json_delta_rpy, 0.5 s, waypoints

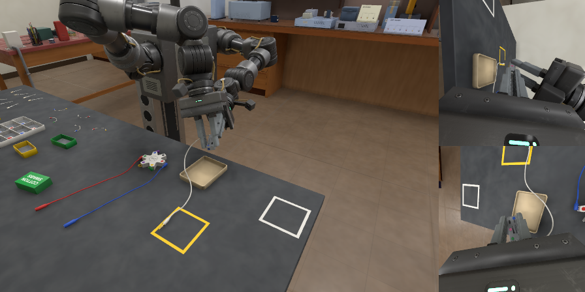R 556 -426 98, 40 -26 -88, -87 -41 -28, 21. L 540 -374 100, 46 -87 -19, -16 -29 94, 7. Camera 900 -854 440, -50 68 -54, 81 59 0

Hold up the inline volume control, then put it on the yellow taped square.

{"right": {"position": {"x": -0.5, "y": 0.5, "z": 0.5}, "rotation": {"roll": 0.2, "pitch": 0.1, "yaw": 0.1}, "grip": 0.00}, "left": {"position": {"x": -1.4, "y": 2.0, "z": 0.5}, "rotation": {"roll": -0.1, "pitch": 0.0, "yaw": 0.0}, "grip": 0.18}}
